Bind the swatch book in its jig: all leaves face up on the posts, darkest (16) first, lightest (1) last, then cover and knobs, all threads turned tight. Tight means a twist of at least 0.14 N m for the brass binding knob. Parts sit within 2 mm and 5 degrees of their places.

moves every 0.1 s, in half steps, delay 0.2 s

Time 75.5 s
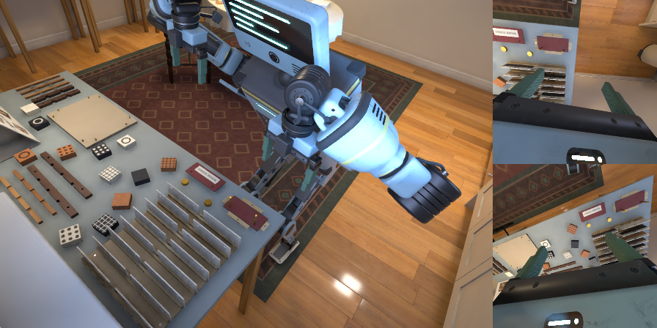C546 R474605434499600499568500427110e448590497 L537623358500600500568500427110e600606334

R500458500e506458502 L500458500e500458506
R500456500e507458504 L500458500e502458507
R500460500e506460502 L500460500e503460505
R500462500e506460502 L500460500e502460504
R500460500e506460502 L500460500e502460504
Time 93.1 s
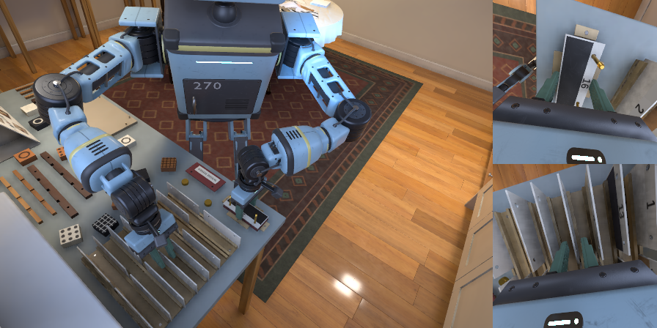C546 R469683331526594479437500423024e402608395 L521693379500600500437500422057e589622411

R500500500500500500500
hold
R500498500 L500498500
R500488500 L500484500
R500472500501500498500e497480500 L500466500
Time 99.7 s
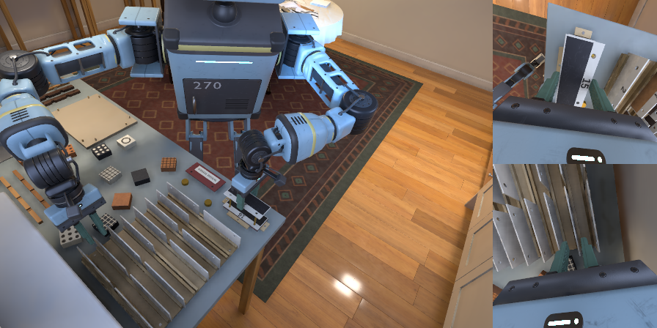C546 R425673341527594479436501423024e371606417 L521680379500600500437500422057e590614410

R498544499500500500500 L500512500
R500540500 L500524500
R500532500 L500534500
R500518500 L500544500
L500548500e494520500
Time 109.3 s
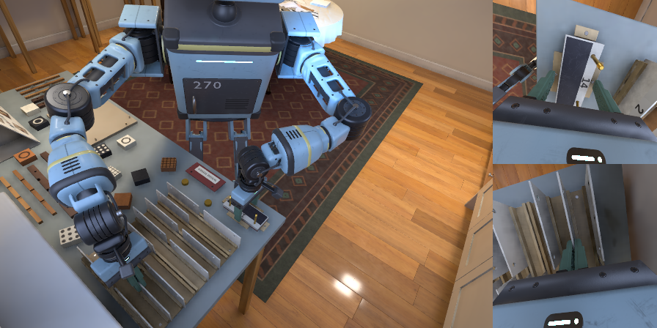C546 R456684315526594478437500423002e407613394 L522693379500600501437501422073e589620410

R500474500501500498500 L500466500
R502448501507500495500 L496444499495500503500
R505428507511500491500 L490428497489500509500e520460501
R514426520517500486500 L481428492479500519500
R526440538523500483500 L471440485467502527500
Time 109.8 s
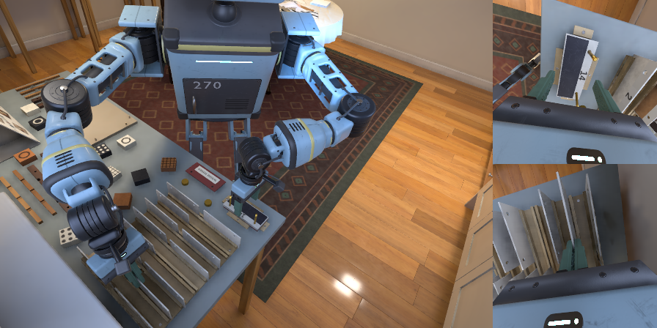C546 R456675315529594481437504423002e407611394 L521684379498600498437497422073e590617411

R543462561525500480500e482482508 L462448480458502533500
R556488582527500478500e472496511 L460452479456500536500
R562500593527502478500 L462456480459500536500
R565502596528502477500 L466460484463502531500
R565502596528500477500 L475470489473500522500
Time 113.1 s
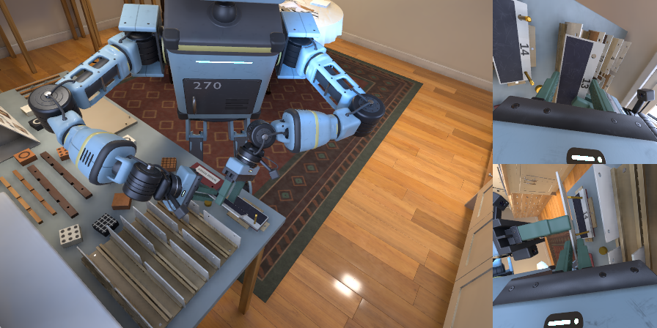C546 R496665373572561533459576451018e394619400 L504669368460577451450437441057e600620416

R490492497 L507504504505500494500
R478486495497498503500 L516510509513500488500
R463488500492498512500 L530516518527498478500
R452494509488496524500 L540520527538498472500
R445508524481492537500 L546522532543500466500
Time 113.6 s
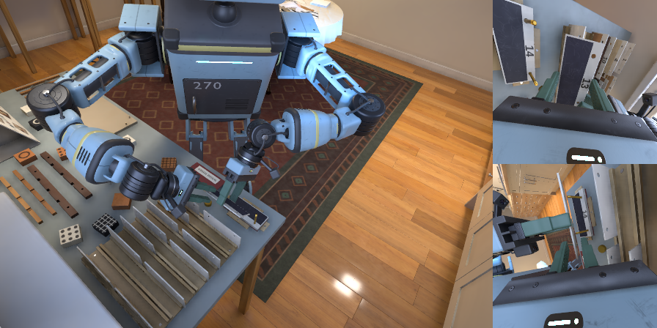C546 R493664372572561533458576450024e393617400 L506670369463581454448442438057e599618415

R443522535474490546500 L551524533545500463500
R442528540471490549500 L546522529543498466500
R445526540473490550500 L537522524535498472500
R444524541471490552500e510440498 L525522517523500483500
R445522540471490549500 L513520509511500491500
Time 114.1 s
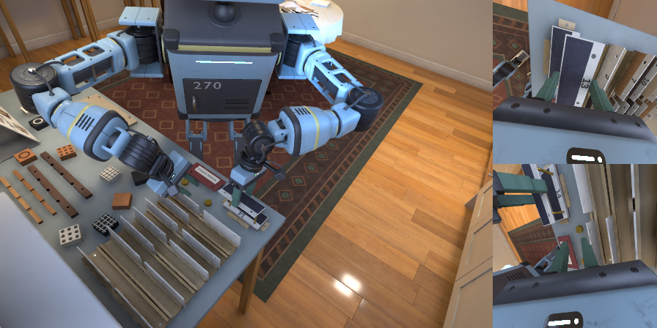C546 R479667379544587522441547434024e388604403 L518676377491599489437486423057e593612411

R453518533476492543500 L506514502
R464514524483494533500
R478508513490496518500
R492502506495498509500
R497500503
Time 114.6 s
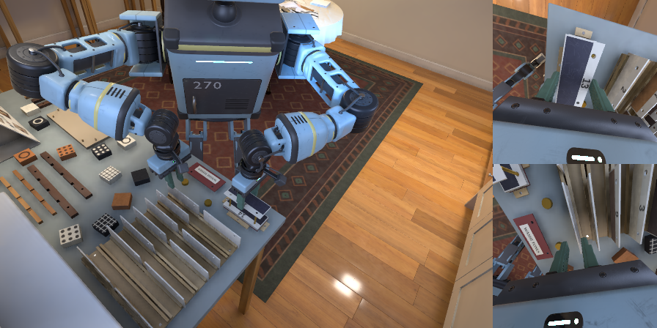C546 R466672389504600501436504424024e391593401 L521680379500600500437500422057e590613410

R500500500502500501500
hold
hold
hold
hold
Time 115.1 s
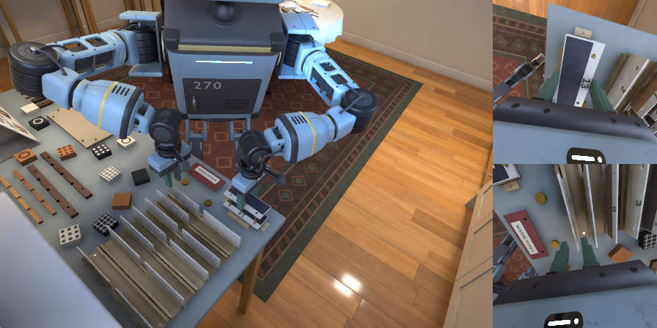C546 R464673389500600500436500423024e392592401 L521680379500600500437500422057e590613410

hold
R499510502 L500502500
R497520503500498500500
R496536502 L500506500502500501500
R497546500 L500512500
R500542500e505516494 L500524500
R500530500 L498534499
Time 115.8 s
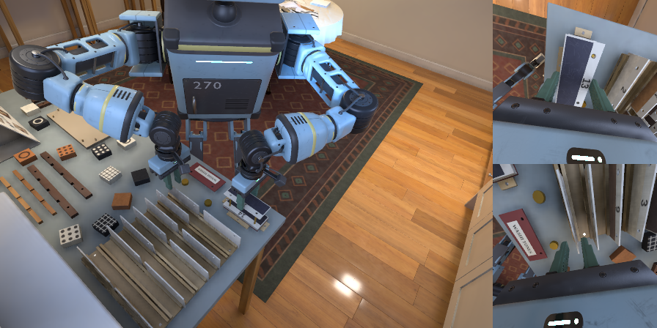C546 R464677390500600500437500423024e392595400 L521680379500600500437500422057e590613410

R498516499 L498542499e491518498
L500544500e496514499
R500500500 L500532500e497512500
R500498500500500500476 L501516498500500500516
R500500500 L500506500
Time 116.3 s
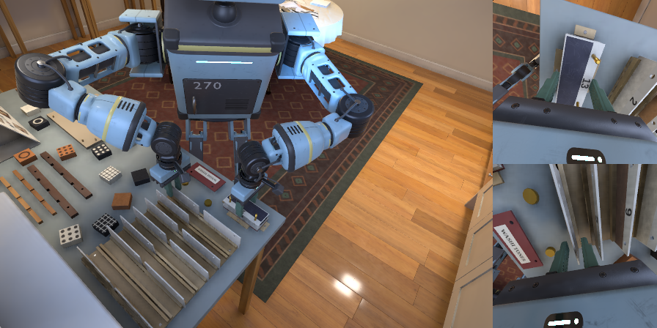C546 R464684389500600500437500423024e394598399 L521691379500600501437501422057e589618410

hold
hold
R500498500 L500498500
R500490500 L500486500
R502474501501500498500 L500468500
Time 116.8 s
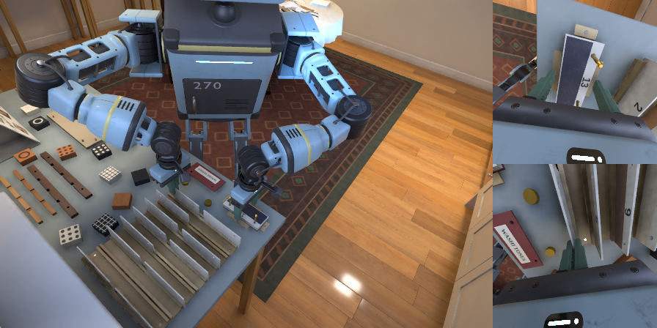C546 R464684389500600500437500423002e394598399 L521692379500600501437501422073e589618410

R503448503505500494500 L497446497495500503500
R506428502512500489500 L493432496488500508500
R517428496522500484500 L481432492479500519500
R533442486530500478500e497494503 L469440484468502528500
R556466472536500470500 L463450481461502533500
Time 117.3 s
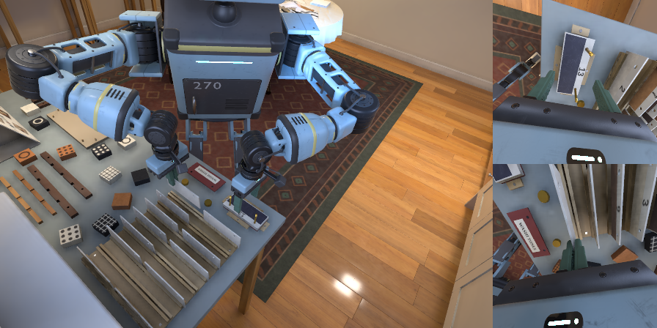C546 R465672390506600506437508423002e390594402 L520679378495600494437492423073e592613410

R575488462541500464500 L460452479456500536500
R583502458545502463500 L462458480457500534500
R584500454545502463500 L467458483461500533500
R578500456540502466500 L478470489472500523500
R567500462535502472500 L487482494484502513500
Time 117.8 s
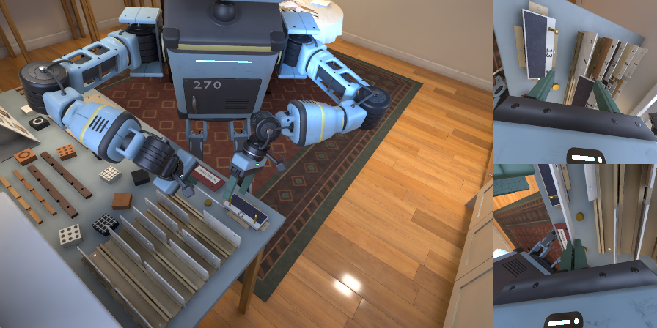C546 R482665381534585541446553435002e397602398 L510666373466585459446447435073e601613416

R545500475523500480500
R525502487512500489500 L497498500499500502500
R510500495504502495500
R501500498
R498500499500500500500
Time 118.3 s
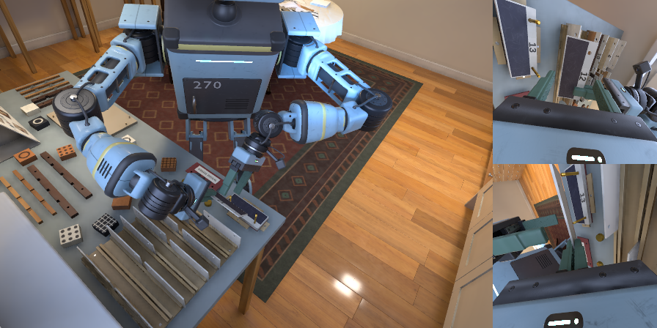C546 R495665374549564559459576450002e412616393 L507663372459577451451436441073e604616418

hold
hold
hold
hold
L495510493
L491518489
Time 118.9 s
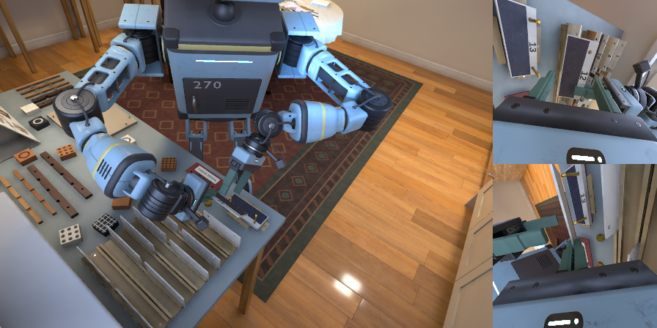C546 R495665374549564559459577450002e412616393 L507663372459577451451436441073e604616418

L486526485
L484528481500498497500
L488522487e484504488
L495510493500500500480
hold
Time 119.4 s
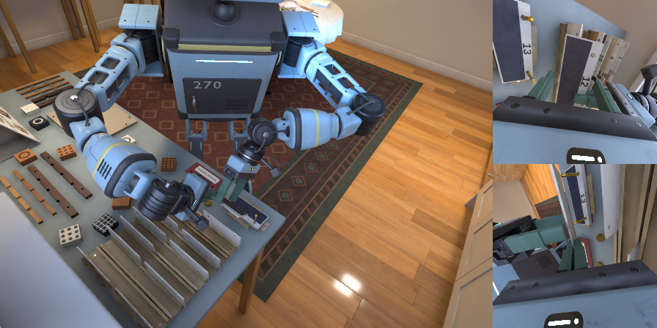C546 R495665373549564559459576450002e412616393 L504668368460577450450437441073e600619416

hold
hold
R500502500500500500522
L500500500500500500494
L500500500
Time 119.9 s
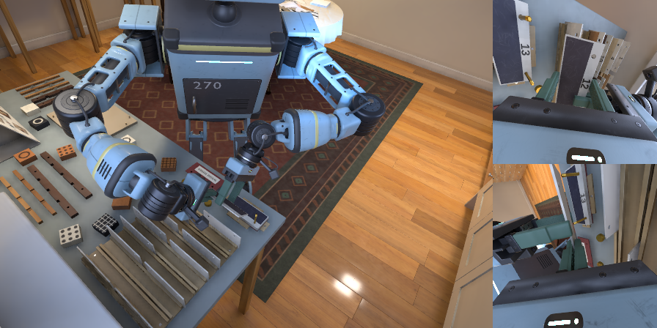C546 R495665373549564559459576450005e412616393 L504669368460577451450436441057e600619415

hold
R498498499 L502500501501500498500
R491492492 L506504505507500495500
R480486483496500502500 L515508510515500489500
R456488475486502504500 L530516518527500478500
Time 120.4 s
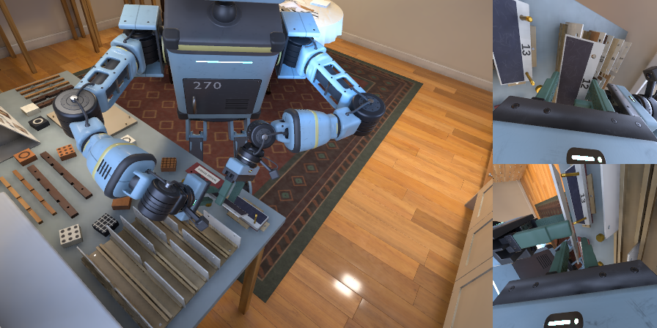C546 R495665373549564559459576450024e412616393 L504669368461578451450437440057e599619415

R428494470475504508500e443464514 L542520525537500469500
R405508469461508514500 L546522529543498466500
R392522473452510516500 L549522532544498464500
R383530473447508518500 L548522530542500467500
R383528473446508520500 L539522525535500472500
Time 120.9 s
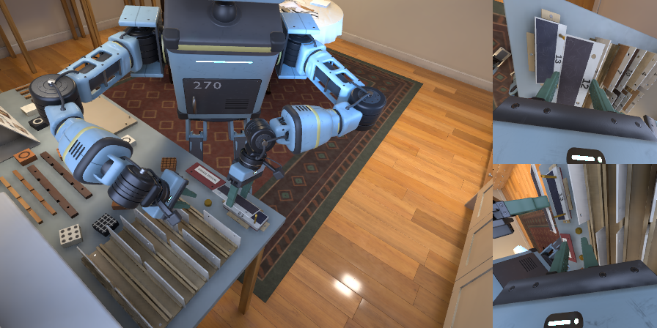C546 R477665366545580540451559436024e400609396 L514674374482596478440471426057e596612413

R383526473446510520500 L525522517524500481500
R387524474447510518500e416484570 L512520508511500491500
R403520477454508516500e438490560 L506512502504500495500
R426514484465506513500e457498547 L502504501
R457506489478502507500 L500500497
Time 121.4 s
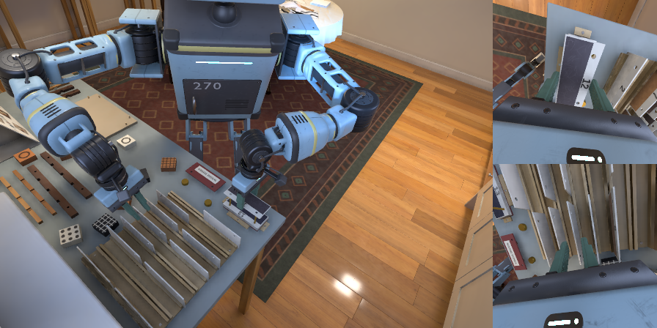C546 R446672359531595492438514423024e375603413 L521680379500600501437500422057e591612410

R480508496492500503500
hold
hold
hold
hold
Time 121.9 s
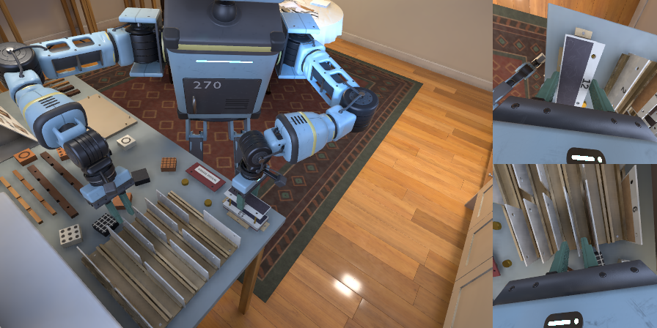C546 R438673357527594478436500423024e368603420 L522680379500600501437501423057e590611410

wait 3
R500510500
R500520500 L499502502
R501534498 L499508502
R500544497 L500514500
R500540500 L500524500
R500528500 L500534500
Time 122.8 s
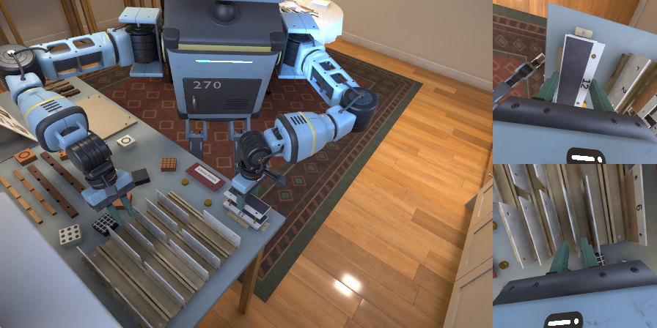C546 R438679357527594478436500423024e369605419 L521681379500600501437501423057e590612410

R500514500 L500540500
L500538500
L500528500
R500500500500500500476 L501514498499500502516
L500506500
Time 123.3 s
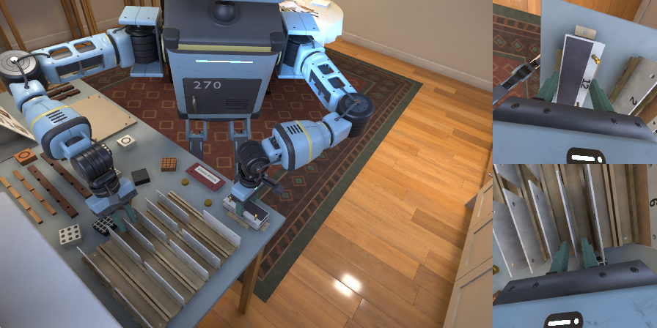C546 R438684356527594478436500423024e370607418 L521690379500600501437501423057e589618410

hold
hold
R500498500 L500496500
R500488500 L500484500
R502474501501500498500 L498468499
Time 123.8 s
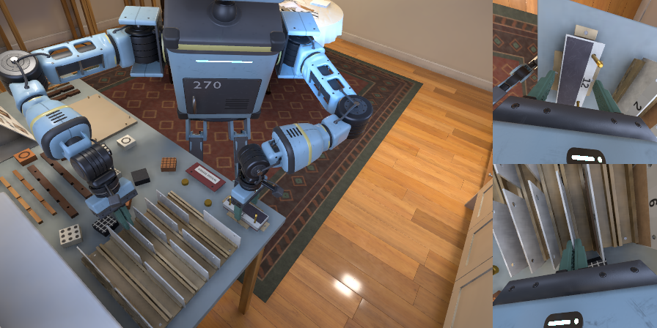C546 R438684356527594478436500423002e370607418 L521691379500600500437500423073e589618410

R503448503507500495500 L494446498496500505500e511468499
R506428505512500492500e495474506 L490432497488500511500e523462504
R522426508517500486500e503474497 L479434490476500519500e532472512
R544440514523500480500 L469444484465500528500e540486518
R572466520528500477500 L462450480459500536500
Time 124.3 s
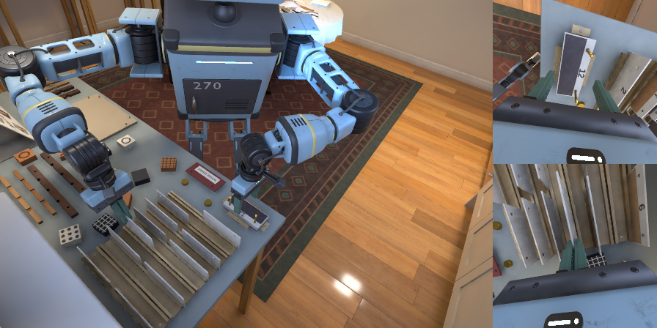C546 R439671357531594484436508423002e369602419 L520679378494600494437491423073e594611411

R596488527531500476500 L460452479456500536500
R609498530532500475500 L463456481457502534500
R610502531532500472500e548522457 L468460485464502530500
R613502531532500472500 L477474490476500522500
R611500530531500474500 L487486494487500512500
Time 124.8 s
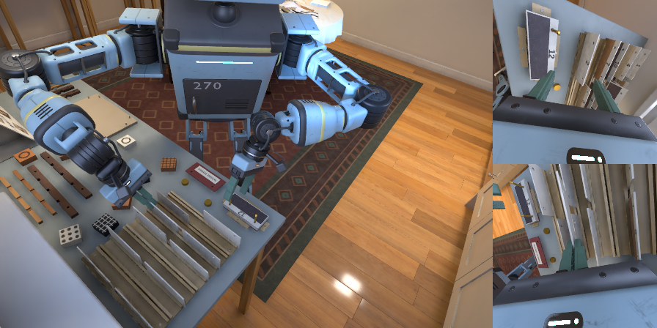C546 R462665364551585509442542430002e379605409 L510666373465584458447445436073e603614417

R609502530531502474500 L496496499
R601500526529502475500
R577500521523500480500
R551500515515500486500
R526498507508502494500
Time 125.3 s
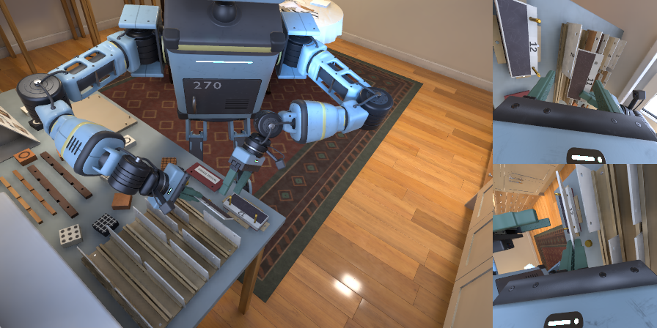C546 R489665371568567529454570445002e391614401 L507663372459577451451436441073e604615418

R509500502
hold
hold
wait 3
L495508493
L490518487
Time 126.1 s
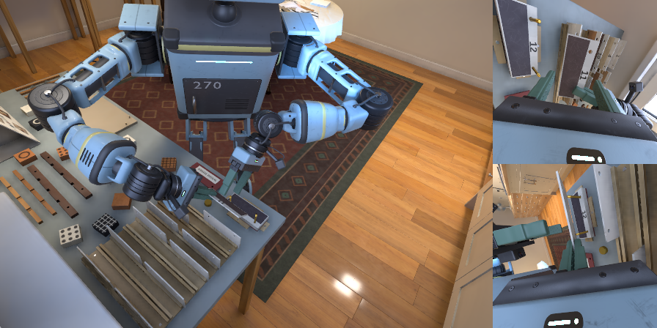C546 R496665373572561533458577451002e395618400 L507663372459577451451436441073e604615418

L487524484500500497500
L486526483
L489520488
L495512493500498500480
hold
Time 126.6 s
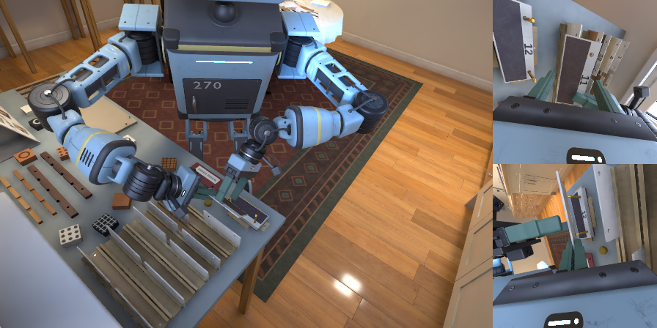C546 R496665373572561533458577451002e395617400 L505667369460577451450436441073e600618416

hold
hold
R500500500500500500522
hold
L500500500500500500494
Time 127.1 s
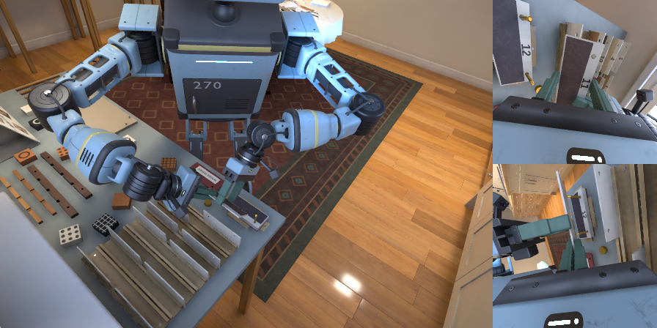C546 R496665373572561533458577451002e395617400 L504669368460577450451436441057e600619415

hold
R498498499
R491492495 L506504505507500495500
R481488486496500502500e492482501 L515508510515500489500
R467490471488500508500 L530516518527500478500
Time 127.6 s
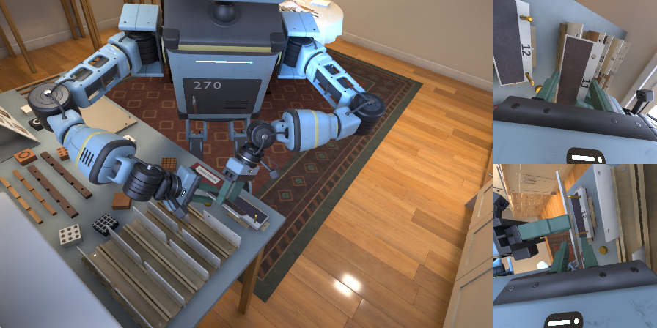C546 R496665373572561533458577451024e395617400 L504669368460577450451436441057e600619415

R458496456480500517500 L542522525537500469500
R460510442468498528500 L549520529543500466500
R464524432460498534500 L549522532544500464500
R466530426455500537500 L546524529542500467500
R465530425455500537500 L537522524535500472500
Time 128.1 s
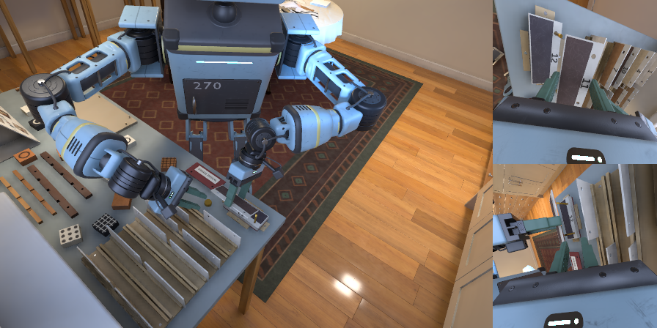C546 R487664364564573523450562440024e393610399 L513673373479594474440466427057e596612413

R465528427456500536500 L525520517521500481500
R467524432457502534500 L512518508511500491500
R475518447465502528500e526468491 L506514502505498497500
R482510463477500520500 L502508501
R490506481488500511500
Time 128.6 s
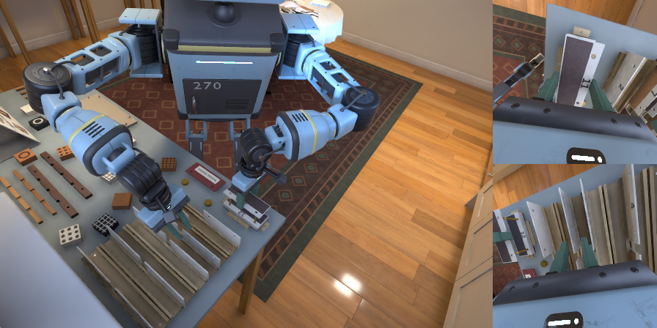C546 R478672344535593488437514424024e399601396 L521679379499600500437499423057e591611410

hold
hold
hold
hold
hold
hold
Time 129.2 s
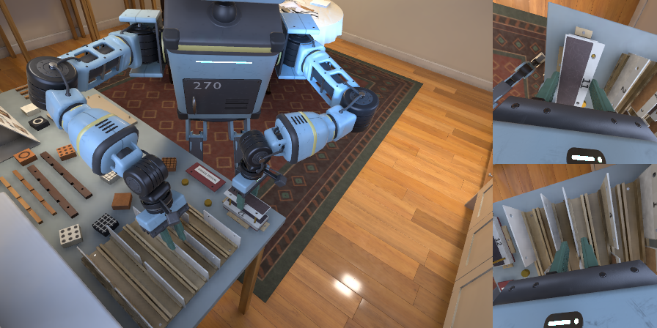C546 R475673339526594478436500423024e402598396 L521680379500600501437500422057e590612410

R500508500
R500518500500498500500 L500502500498500499500
R502534501 L500506500
R502544501 L498510499
R500540500 L500522500e494504498
R500528500 L500534500
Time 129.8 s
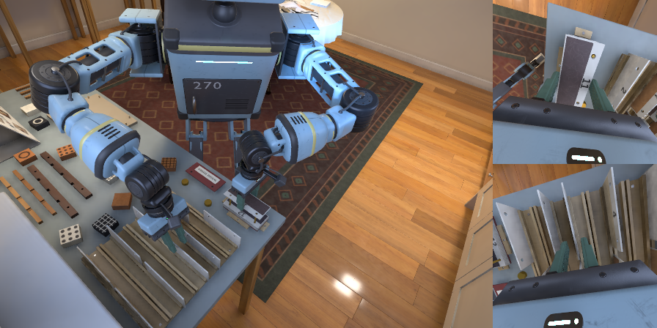C546 R475679339526594478437500423024e403600395 L521681379500600500437500422057e590612410

R500514500 L500538500
L500538500
L500526500
R499502502500500500476 L500512500500502500516
L501504498
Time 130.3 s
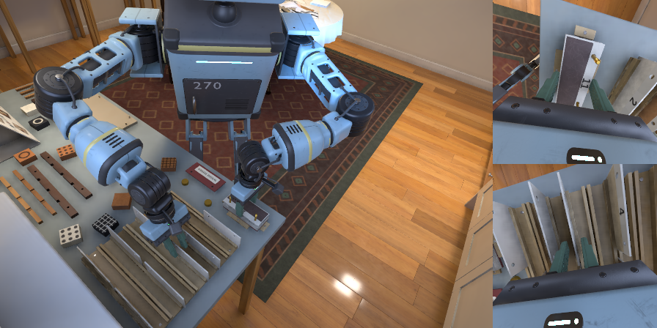C546 R475684339526594478437500423024e404603395 L521690379500600500437500422057e589615410

R498500499
hold
R500498500 L500498500
R500488500 L500484500
R500474500501500498500 L500466500
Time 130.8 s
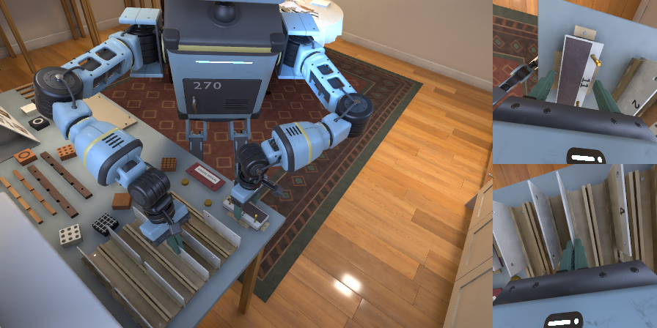C546 R475684339526594479437500423002e404604395 L521690379500600500436500423073e589616410

R500448500505500494500 L494446498493500505500
R505426504511500491500 L485434495485500511500
R513426519520500483500 L475436489473500522500
R523442538528500477500 L467444483463500531500e540484518
R537468561536500470500 L462450480459500536500
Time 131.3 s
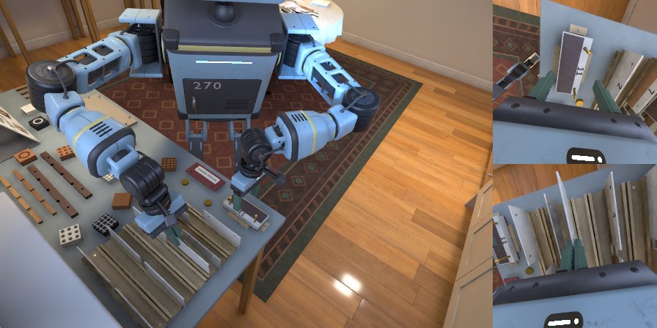C546 R476671340531594484437508423002e401600396 L519678378494600492437490423073e592612410

R548488579543500466500 L459452480457502537500
R553500588547500464500e488542505 L462458483460502534500
R556500591545500463500 L469464487465502528500
R550500583541502464500 L481474492477500520500
R541502572536502470500 L491490495489500509500
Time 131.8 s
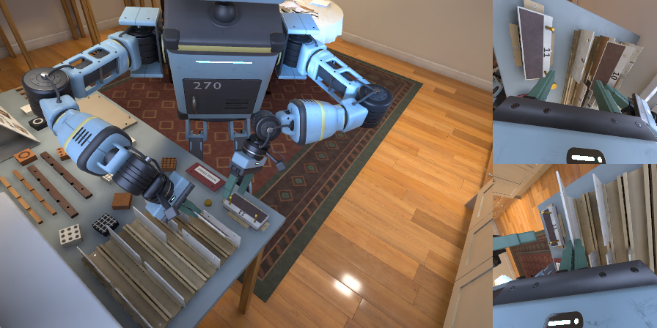C546 R488665359558580517446553434002e397606398 L509665373465583457447444436073e602612416

R529500549525500480500 L495496496
R515500526515500489500 L498500499499500502500
R506500511
R502502504501500498500
hold
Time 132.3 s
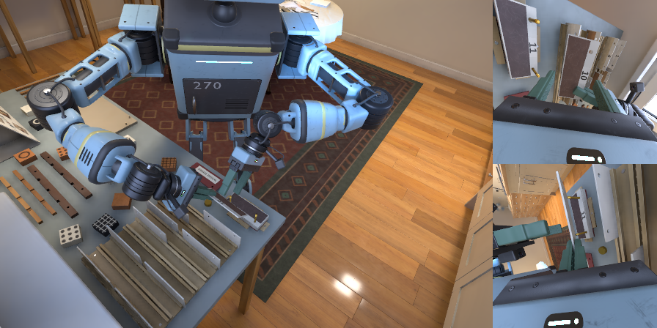C546 R496665373572561533458576451002e395616399 L507663372459577450451436441073e604614417

hold
hold
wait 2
L495508496
L491516489500500497500
L486524485
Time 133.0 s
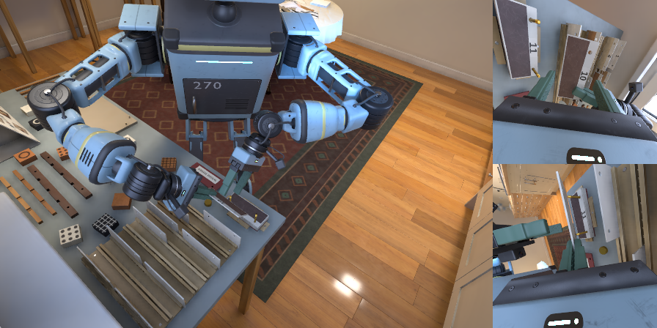C546 R496665373572560533459577451002e394617400 L507663372459577450451436441073e604614417

L485526484
L489520488
L495510493498500499480
hold
L500500500
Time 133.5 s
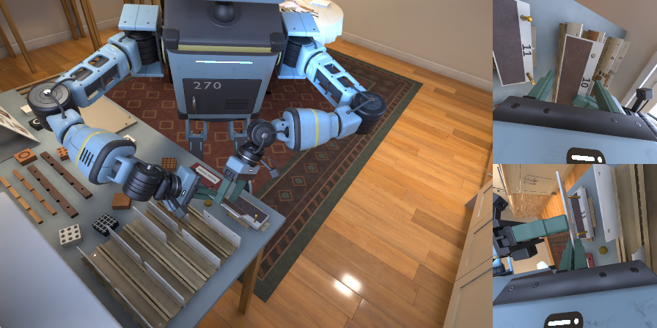C546 R496665373572561533459577451002e394617400 L504669368460577450450436441073e600618415

hold
R500500500500500500522
hold
L500500500500498500494
hold
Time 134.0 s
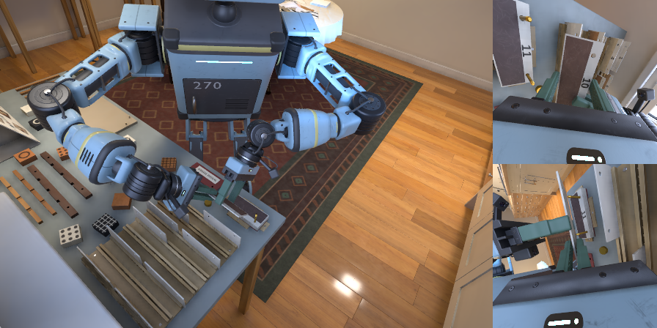C546 R496665373572560533459577451016e394617400 L504669368461577450450436442057e599618415

R498498499 L502500501503500500500
R490492494 L507504504507500495500
R477488490497498503500 L516508509515500489500
R455488491492496512500 L527516518527500478500
R437494493488496524500 L540520524536500470500
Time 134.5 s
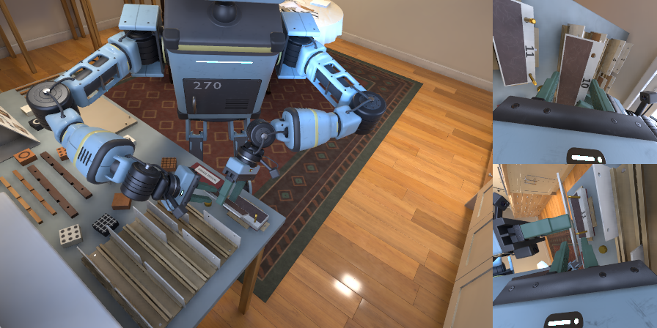C546 R494664372572561533459576450024e394617400 L505669369463580453449440439057e599617415

R425508499480494536500 L548522530543500466500
R418522506474490546500e477440512 L551524533547500464500
R415528506473490550500e482438511 L546522529542498467500
R414528505473490550500 L537522524535498472500
R413526507471490552500 L524522515523500480500
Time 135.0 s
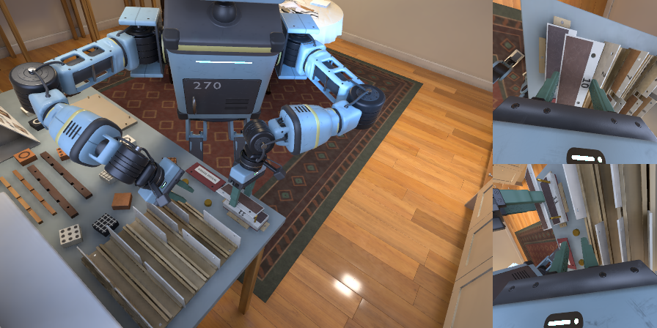C546 R475666372548584524442551436024e388606403 L517675376488598486437482424057e595610412

R415524506473490550500 L512520508512500489500
R429518505476492543500 L506512502
R445512503481494534500 L502506501
R467506501489496519500 L500504500
R487504500495498509500
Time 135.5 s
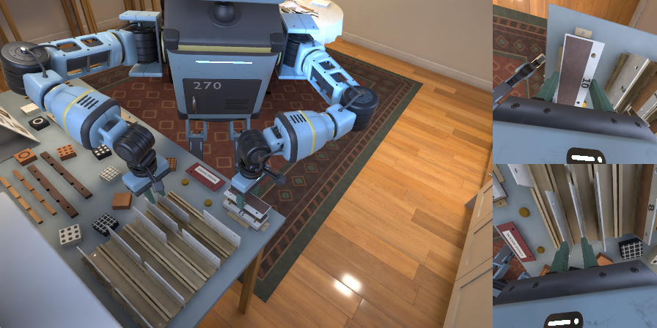C546 R454672373506600503435507424024e385595405 L521679379501600500437501422057e590610409

R497502500
hold
hold
R500500500
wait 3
R498508499
R498520499500498500500 L500502500
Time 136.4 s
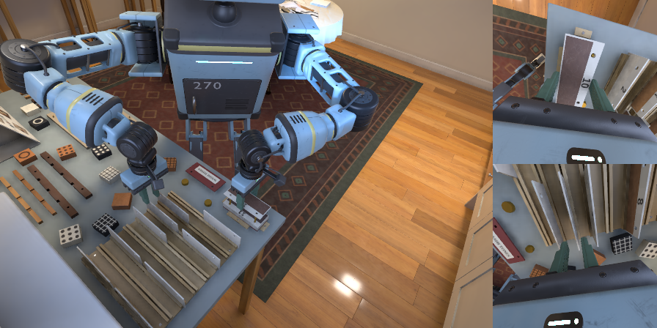C546 R451673374500600500436500423024e385593405 L521680379501600500437501422057e590611410

R498534499e504508495 L500506500500502500500
R498544499 L500512500
R498542499 L500522500
R498532499 L500532500e496512499
R500516500 L500536500e494512498
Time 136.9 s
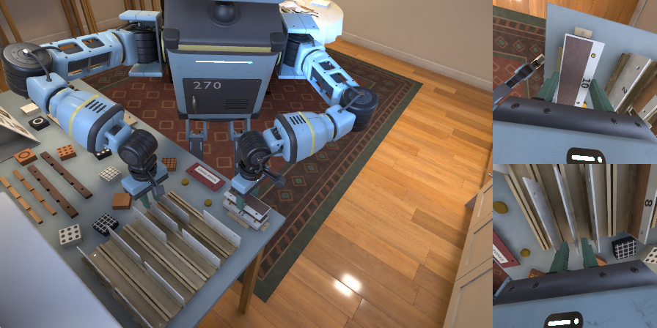C546 R451680373500600500437500423024e386596404 L521681379501600500436501423057e590611410

L500534500
R500500500 L500522500
R501500498500500500476 L498508499500500500516
R500500500
L500502500
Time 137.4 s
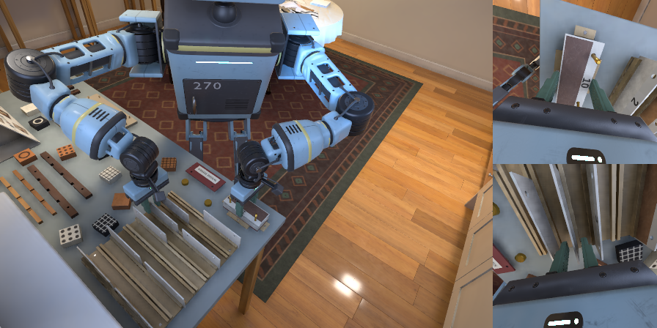C546 R451684373500600500437500423024e387598404 L521689379501600500436501423058e589615409

hold
R500498500 L500498500
R500488500501500498500 L500484500
R500474500 L500468500499500502500
R502448501507500495500 L494450498492500506500
